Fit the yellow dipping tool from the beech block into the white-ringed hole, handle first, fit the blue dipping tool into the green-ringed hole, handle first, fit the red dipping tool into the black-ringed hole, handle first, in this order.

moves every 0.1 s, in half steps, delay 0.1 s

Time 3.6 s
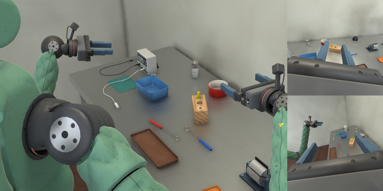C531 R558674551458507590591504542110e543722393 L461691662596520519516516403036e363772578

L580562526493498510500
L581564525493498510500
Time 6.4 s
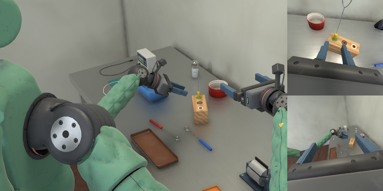C531 R558674551458507590591504542110e543721392 L527753681585550515518500402036e398757581

L553520510
L559524510
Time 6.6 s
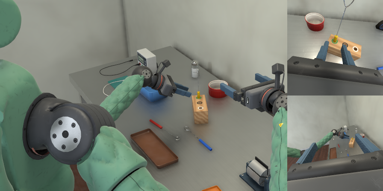C531 R558674551458507590591504542110e543721392 L532756682586550515517500402036e400755582

L552518508499500501500
L535508505
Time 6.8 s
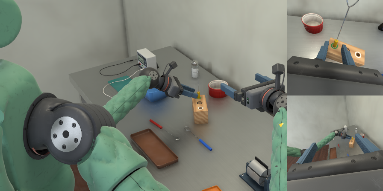C531 R558674551458507590591504542110e543721393 L539759683585550515517500402036e405751584

L517500503
hold
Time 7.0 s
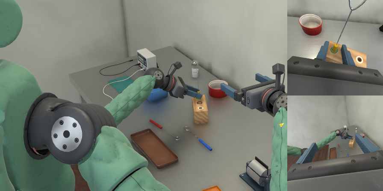C531 R558674551458507590591504542110e543721393 L543760684585550515517500402036e408748585

hold
L496494498500500500464
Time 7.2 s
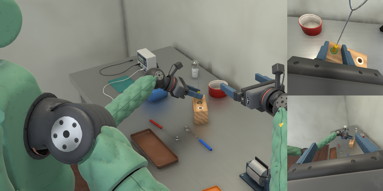C531 R558674551458507590591504542110e543721392 L543760684585550515517500402036e409747585

hold
hold
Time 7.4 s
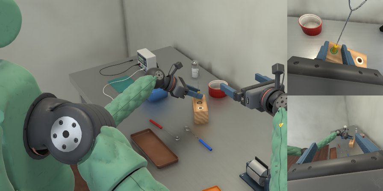C531 R558674551458507590591504542110e543721392 L543760684585550515517500402034e409747585

hold
L497496497
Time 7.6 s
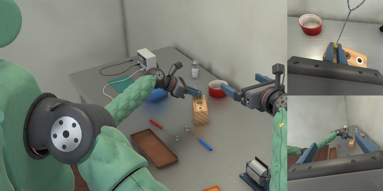C531 R558674551458507590591504542110e543721392 L543760684585550515517500402009e409747585

hold
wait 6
L497488497
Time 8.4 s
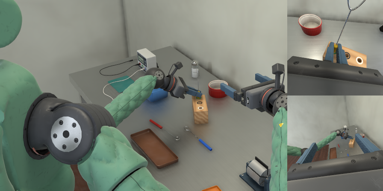C531 R558674551458507590591504542110e543721392 L543760684585550515517500402009e409747585

L497478497
L499462499
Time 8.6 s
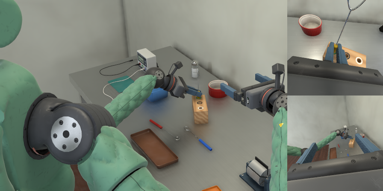C531 R558674551458507590591504542110e543721392 L543759684585550515517500402009e409748585

L497452500
L497448500e507482516
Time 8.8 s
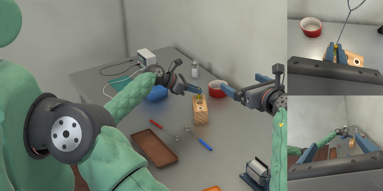C531 R558674551458507590591504542110e543721392 L543755684585550515517500402009e409747585

L497448497e507484516
L497456497e508484512
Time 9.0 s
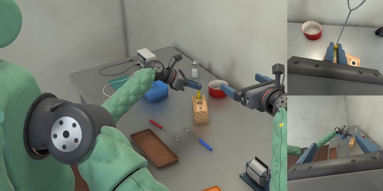C531 R558674551458507590591504542110e543721392 L543749684585550515517500402009e409746586

L497464494e510486507
L498472483e507494499
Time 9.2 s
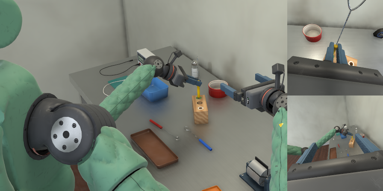C531 R558674551458507590591504542110e543721392 L543745684585550515517500402009e409746587

L497480467
L496486446
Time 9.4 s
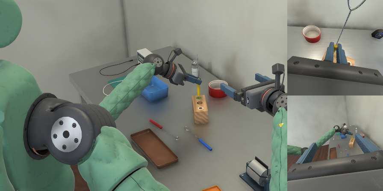C531 R558674551458507590591504542110e543721392 L543743682585550515518500402009e409746587

L496490429501500499500e487528474
L499498429e472528488
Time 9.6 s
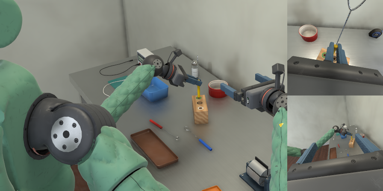C531 R558674551458507590591504542110e543721392 L542742675585550515518500402009e409749583

L497504439e479522487
L495508457e493514484
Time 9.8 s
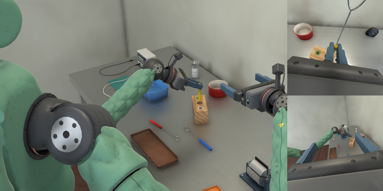C531 R558674551458507590591504542110e543721392 L542742668585550516518500402009e405753581

L496506473
L498500486
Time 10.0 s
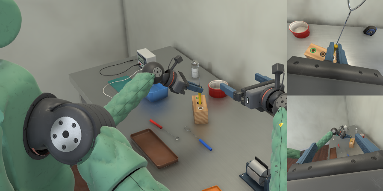C531 R558674551458507590591504542110e543721393 L542743664585550515518500402009e403756578

hold
hold
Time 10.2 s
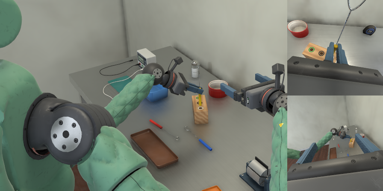C531 R558674551458507590591504542110e543721393 L542744663585550515518500402009e403756577

hold
L497504500
L497512500499500501500
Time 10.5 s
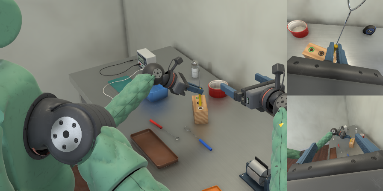C531 R558674551458507590591504542110e543721393 L542744663585550515518500402009e403756577

L499514499
L499512499
